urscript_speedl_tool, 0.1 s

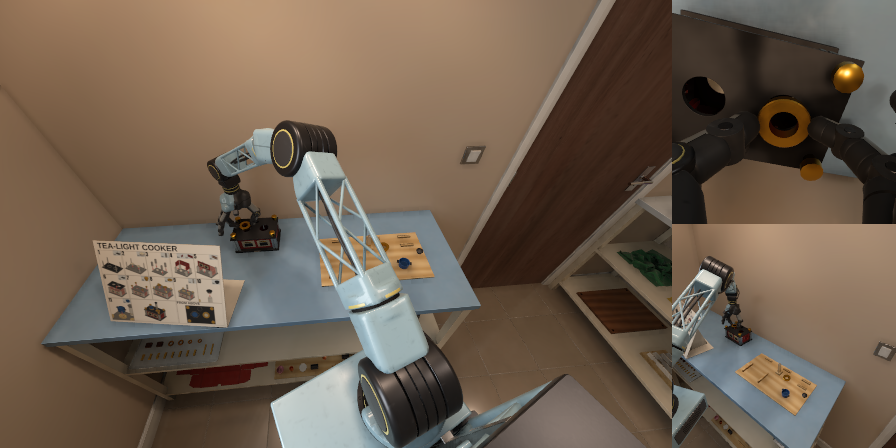R -394 760 777, 0 100 0, -97 0 -25, 41, tips 0 -33 175, 30 95 176, 0 31 177, -30 108 171. Base. Camera 1760, 0 70 71, 100 0 0

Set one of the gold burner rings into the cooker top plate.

speedl(in_tool([-0.005, 0.002, 0.021, -0.01, 0.04, 0.00]), a=5)
rq_move(211)
set_thumb([0.000, 0.000, 0.000])
set_index([0.000, 0.000, 0.000])
set_middle([0.000, 0.000, 0.000])
set_ring([0.000, 0.000, 0.000])
set_base([0.000, 0.000, 0.00])
